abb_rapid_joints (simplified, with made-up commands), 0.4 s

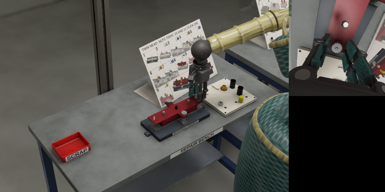R joints 123 52 56 123 -76 -75 158, 610 -216 96, -1 -1 -100, 100 -9 -1, 38. Torso joints 612. Base. Camera -318 967 1211, 59 -54 -60, -68 -73 0
MoveAbsJ [123.2,51.9,56.2,122.8,-76.2,-74.6,158.4], v10, fine, tool0;
g_MoveTo 37.9;
Set_torso [611.5];
Set_base [0.0,0.0,0.0];

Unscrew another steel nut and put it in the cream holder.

MoveAbsJ [123.0,52.0,56.0,123.0,-76.7,-74.2,158.2], v10, fine, tool0;
Set_base [0.1,0.0,0.0];
